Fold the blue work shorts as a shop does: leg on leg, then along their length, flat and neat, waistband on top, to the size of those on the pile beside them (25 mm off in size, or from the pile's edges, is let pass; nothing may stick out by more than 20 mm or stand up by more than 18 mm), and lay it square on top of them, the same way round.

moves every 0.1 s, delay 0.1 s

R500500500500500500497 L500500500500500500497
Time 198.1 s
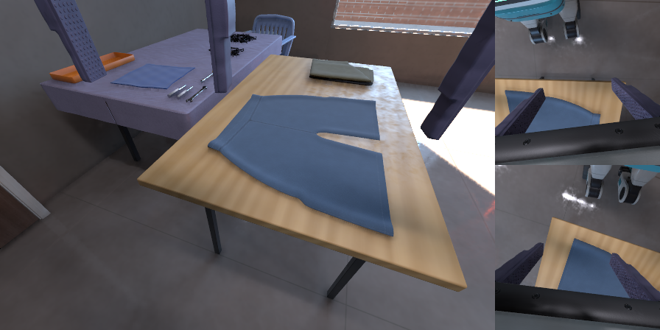C542 R567533297500600500402500520128e614500250 L477520304500600500402500520128e412488290 E511542

R500502501500502500500 L500503503500498500500
R500506501500506500494e501499496 L500508508500495500494e497497495
R500510502500509500500e502496493 L500512513500493500500e496495492
R500510503501510500496e502494491 L500512514501493499495e496495493
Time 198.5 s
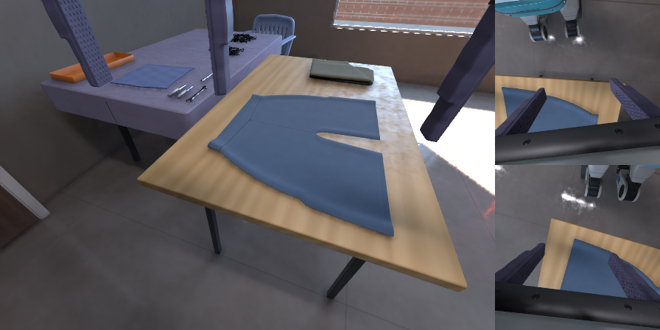C542 R567534297500600500403500526122e615499249 L477522307500600500401500515122e411487289 E511542

R500511503501511501500e502494490 L500514516501492499500e496499497
R500512503501512501495e502494490 L500515518500490499496e497503502
R501513503501512500500e502496493 L500517519500489499500e498506505
R501514504501513500495e502500496 L499518520501489499495e498506505
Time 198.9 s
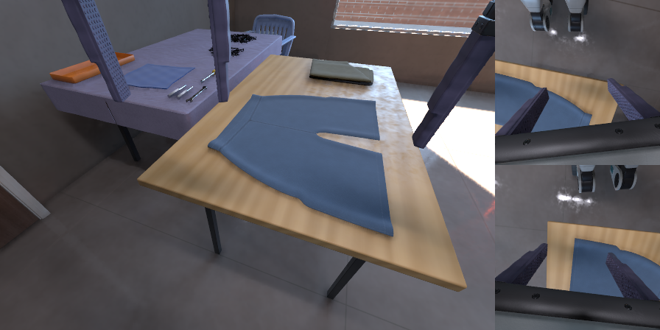C542 R567540299499600502409499542113e615497245 L477529314501600500400501501114e410487288 E511542

R500515504501515501500 L499519521501489499500
R500516504501515501495 L500519523501488499495
R500517504501515501500 L501520523501488499500
R501517504501516500495 L500521524501487499494
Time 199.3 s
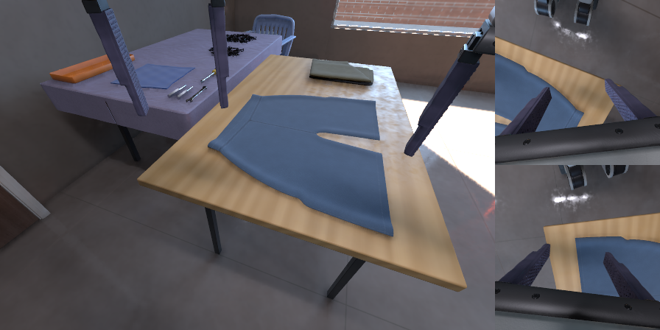C542 R567547301499600503421497561103e616498244 L477538324503600501401503483104e410490291 E511542

R501517504501517500500 L500522525501487499500
R500518505501517501494 L500522525501487499495
R500519505501517501500e502502498 L500522525501486499500
R500518504501517501494 L500523525501486499494e505505506
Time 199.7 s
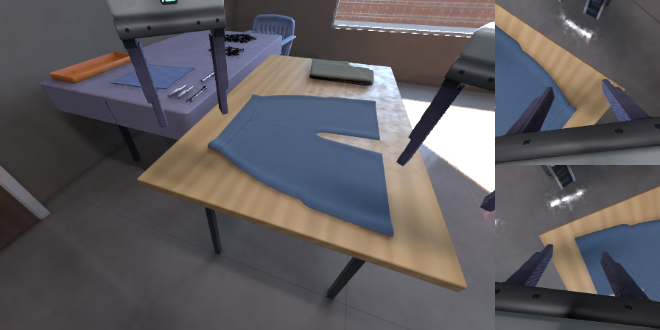C542 R568555303499600505440496580092e618500245 L477547335504600503407504463093e411494295 E511542

R500517504501517500500 L500523525501486499500
R501518504501517500495 L500522526501486499494
R501519505502517501500 L500523526501487499500
R500518505502517501495 L500523525501487499495
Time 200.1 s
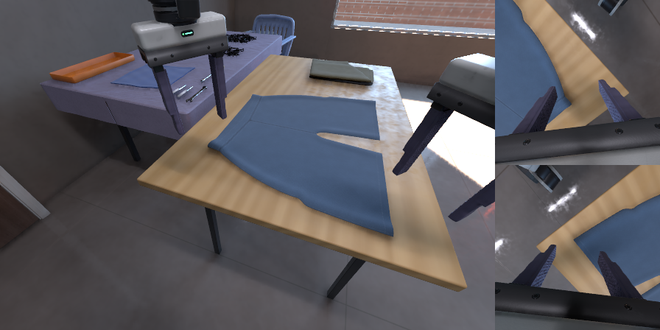C542 R568562304500600506460495592081e618500245 L477556345504600504416505446081e414497299 E511542

R500517504501517501500 L500522525502486499500
R500518504501517500495 L500521525502486499495
R500517504501516501500 L500521524501487499500
R501516505501516501495e499500502 L500520523501488499496
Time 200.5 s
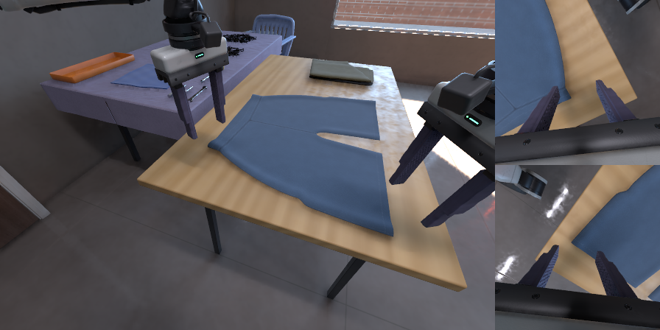C542 R568570306501600508486493599071e618502246 L477566356504600506429507430071e417502303 E511542

R501516504501515500500 L500520522501488499500
R500515504501514500496 L500519521501489499496
R500514504501514501500 L500518521501489499500
R500514503501513501497 L500517519501489499496
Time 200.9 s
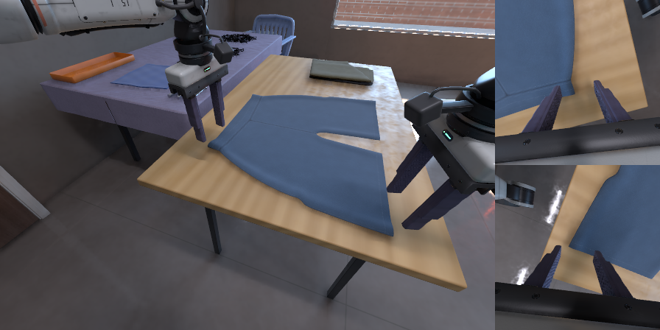C542 R568577308502600509509491599062e618503248 L477575366504600507443508418063e422507307 E511542

R500513503501512500500 L500515517501491499500
R500511503501511500497 L500514516501492499500
R500510503501510501500 L500513515501492500500
R501509502501509501500 L500512514501493500500
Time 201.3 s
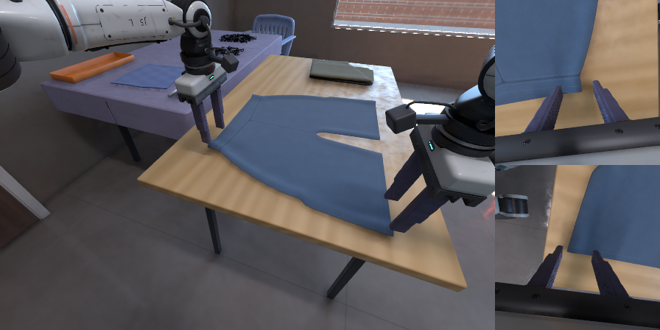C542 R568583310503599509530490595056e617504250 L477583375504600509458510410059e427512309 E511542

R501506501500506500500 L500508509501495500500
L500503504500498500497
R500500500
hold
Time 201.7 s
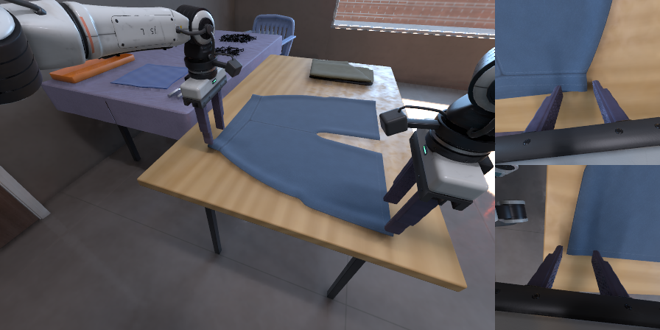C542 R568585310504599509537490592056e617504251 L477586378504600509463510408059e430515311 E511542

hold
hold
hold
R500503500 L500503500
R500506500 L500506500
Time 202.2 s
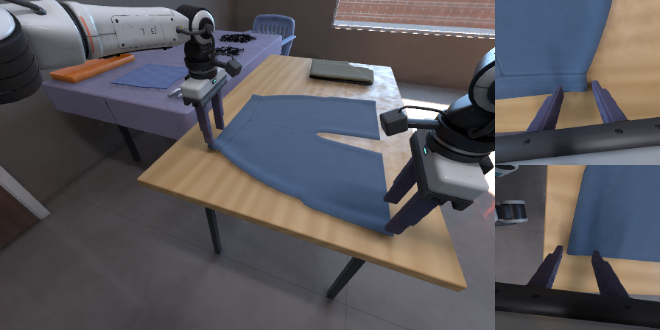C542 R568586310504599509537490592056e617504251 L477586378504600509463510408056e430515311 E511542

R500508501498500501500 L500508500499500500500
R500509501498500501497 L500509500498500501500
R500511500498500501500e498501504 L500510500497500501500
R500511500498500501500 L500511500498500501497
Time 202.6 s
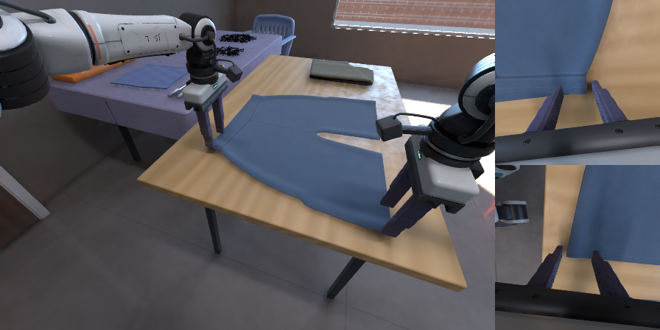C542 R568589310503600507537492593056e617506252 L477590378503600507463508407056e431516312 E511542

R499510501498500501500 L501511500498500501500
R500511500498500501500 L500511500498500501500
R500511500498500501500 L500511500498500501500
R500510501 L500509500
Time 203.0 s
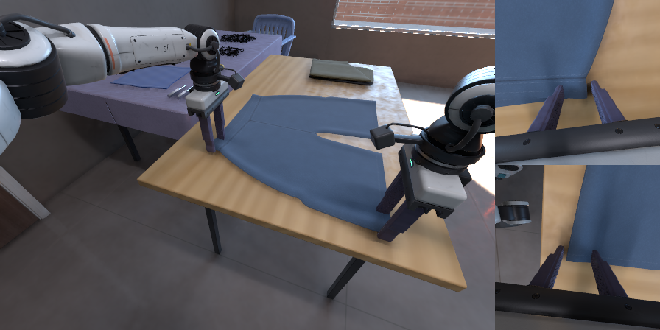C542 R568594310501600504537496593053e616507254 L477594378502600504463504407053e434520313 E511542

R500508501499500500500 L500508500498500500500
R500506500499500500500 L500507500
R500506500 L500507500499500501500
hold
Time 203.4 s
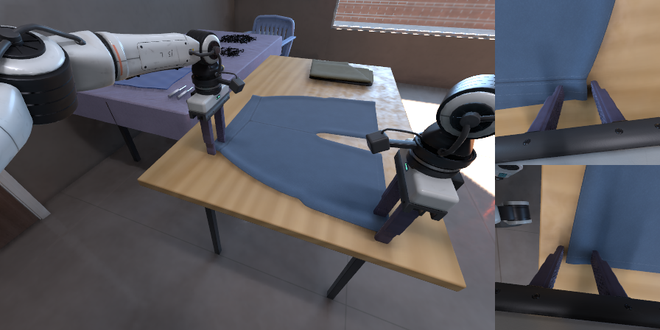C542 R568597311501600503537497593053e616509256 L477596378502600502463503407052e436522314 E511542

hold
R500504500498500501494 L500505500499500500495
R500503500498500501489 L500504500499500500490
hold
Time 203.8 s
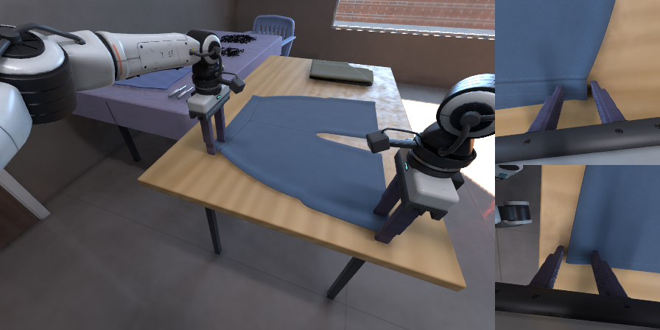C542 R568596311501600502537497593053e616509256 L477596378501600503463503407052e436522314 E511542

R500503500
hold
L499504498
hold
L499504499498500501497
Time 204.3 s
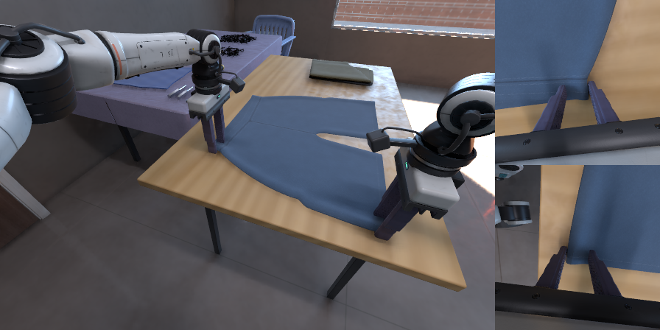C542 R568596311501600502537497593042e616509256 L477596378501600503463503407043e436522314 E511542

L499504499498500501509
hold
hold
R500503499499500500495 L499504499499500501496
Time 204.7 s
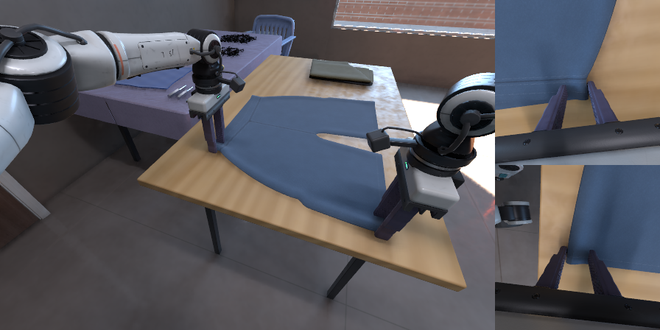C542 R568596311501600502537497593042e616509256 L477596378501600502463502407040e437522314 E511542

hold
L499504499499500500495
hold
hold
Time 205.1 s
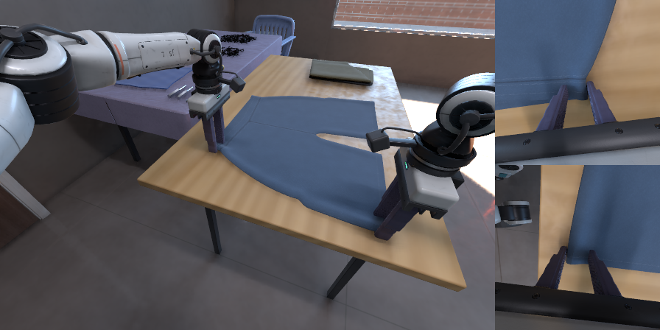C542 R568596311501600503537497593037e616509256 L477596378501600502463503407037e436522314 E511542

hold
R500503499499500501495 L499504499499500501495
hold
hold
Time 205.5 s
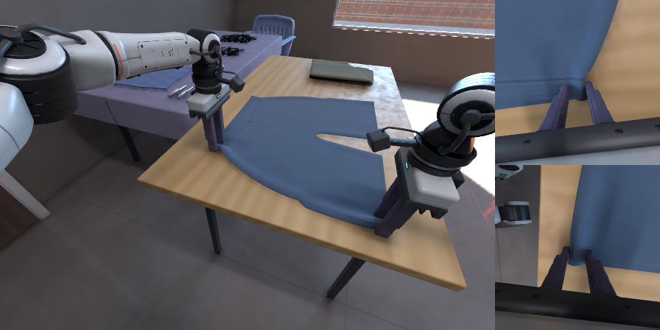C542 R568596311501600503537497593032e616509256 L477596378501600502463503407032e436522314 E511542

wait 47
R500503498499500500495 L499504499499500501495
hold
R500503499499500500494
hold
L499504498499500500497
hold
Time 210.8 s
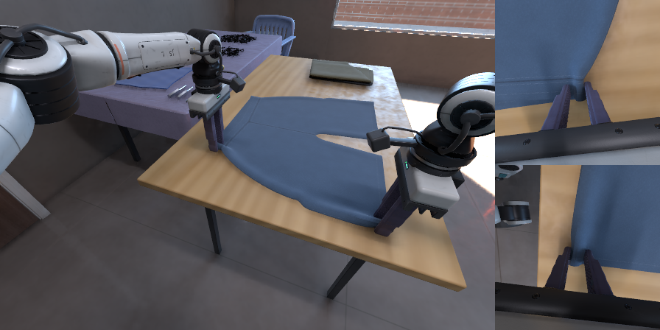C542 R568596311501600503537497593027e616509256 L477596378501600502463502407028e437522314 E511542

R500503498499500500495 L499504499499500501497
hold
L499504499499500501497
hold
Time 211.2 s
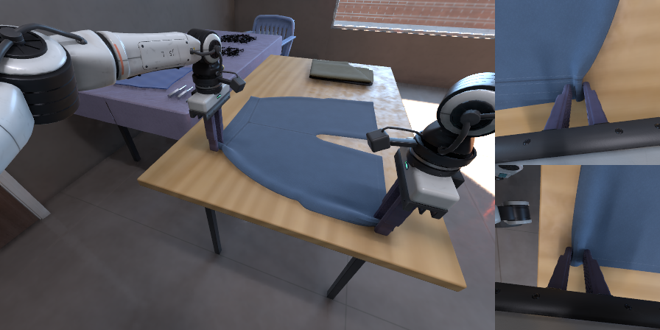C542 R568596311501600503537497593022e616509256 L477596378501600502463502407023e437522314 E511542

R500503498499500500495 L499504499499500500497
hold
hold
hold
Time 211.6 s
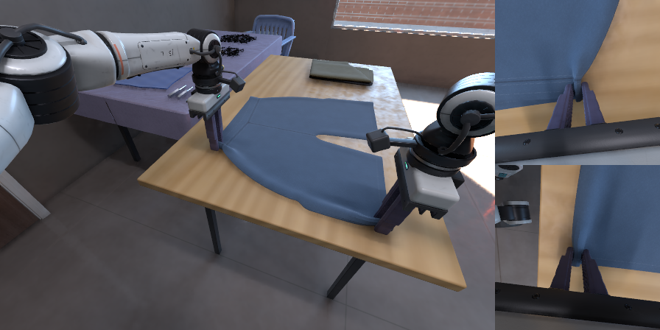C542 R568596311501600503537497593017e616509256 L477596378501600502463502407018e436522314 E511542

R500503499499500501494 L499504499499500501494
hold
hold
hold
R500504498499500500493 L499504499500500500494
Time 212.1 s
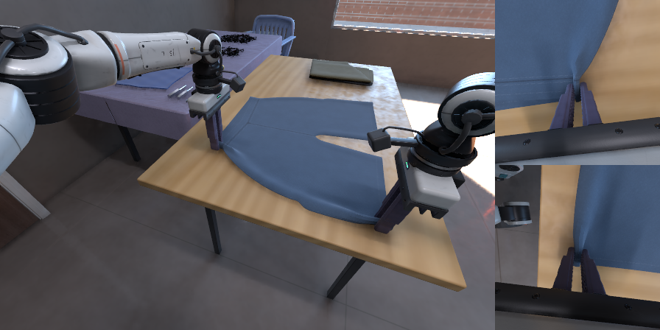C542 R568596311500600503537497593013e616509256 L477596378501600502463502407013e437522314 E511542

R500504498499500500493 L499504499500500500494
hold
hold
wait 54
R500501497 L498503498e500496499
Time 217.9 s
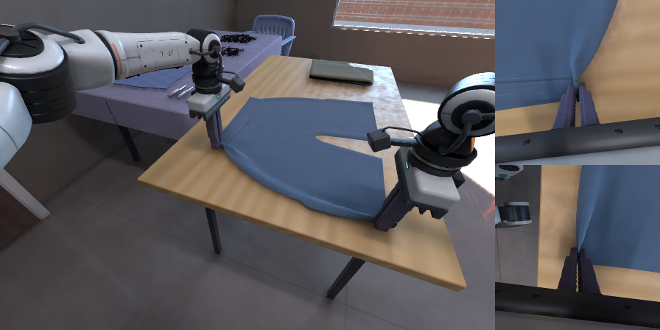C542 R568596311501600503537497593004e616509256 L477596378501600502462503407008e436522314 E511542

R499498495500500500500 L497501496
R498495494 L497498495500499500500
R498492494501500499500 L496496494501499500500
R498491493501500499500 L496494494502500500500
